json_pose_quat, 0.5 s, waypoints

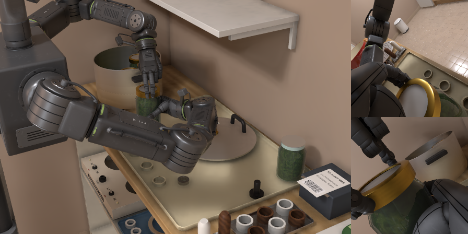R 398 80 143, -90 35 -26, 36 93 0, 81, tips 12 -17 100, 18 97 100, 4 96 102, -11 96 99, -23 91 83. L 410 79 214, 1 0 -100, 24 97 0, 68, tips 11 -2 105, 21 -82 106, 5 -82 106, -8 -36 47, -18 -35 43. Base. Camera -90 -1122 832, 39 78 -49, 89 -46 -3
{"right": {"position": [0.398, 0.080, 0.143], "rotation": [0.599, -0.148, -0.779, -0.112], "gripper": 0.081, "thumb": [0.012, -0.017, 0.100], "index": [0.018, 0.097, 0.100], "middle": [0.004, 0.096, 0.102], "ring": [-0.011, 0.096, 0.099], "little": [-0.023, 0.091, 0.083]}, "left": {"position": [0.410, 0.079, 0.214], "rotation": [0.003, 0.121, 0.993, 0.000], "gripper": 0.068, "thumb": [0.011, -0.002, 0.105], "index": [0.021, -0.082, 0.106], "middle": [0.005, -0.082, 0.106], "ring": [-0.008, -0.036, 0.047], "little": [-0.018, -0.035, 0.043]}, "base": [0.000, 0.000, 0.000]}

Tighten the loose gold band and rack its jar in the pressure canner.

{"right": {"position": [0.403, 0.079, 0.143], "rotation": [0.563, -0.308, -0.731, -0.232], "gripper": 0.080, "index": [0.018, 0.095, 0.100], "little": [-0.024, 0.093, 0.081]}, "left": {"position": [0.408, 0.080, 0.216], "rotation": [0.002, -0.087, 0.996, 0.000], "gripper": 0.052, "thumb": [0.015, -0.040, 0.099], "index": [0.019, -0.064, 0.107], "middle": [0.005, -0.061, 0.104], "ring": [-0.009, -0.035, 0.048]}}
